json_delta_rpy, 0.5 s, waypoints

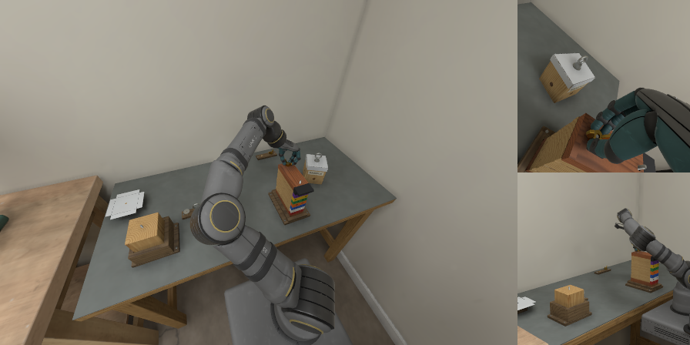R 450 -140 205, 0 0 -100, -22 -98 0, 10, tips 12 28 104, 20 49 105, 5 52 105. Base. Camera 17 131 631, 68 -24 -69, -34 -94 0

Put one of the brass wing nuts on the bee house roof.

{"arm": {"position": {"x": -0.5, "y": 0.8, "z": -2.3}, "rotation": {"roll": 0.0, "pitch": 0.6, "yaw": -10.3}, "grip": 0.23, "thumb": {"thumb_x": 0.1, "thumb_y": -3.1, "thumb_z": 0.1}, "index": {"index_x": 0.0, "index_y": 4.2, "index_z": 0.1}, "middle": {"middle_x": -0.9, "middle_y": 4.2, "middle_z": 0.1}}, "base": {"forward": 0.0, "left": -0.2, "turn_left": 0.0}}
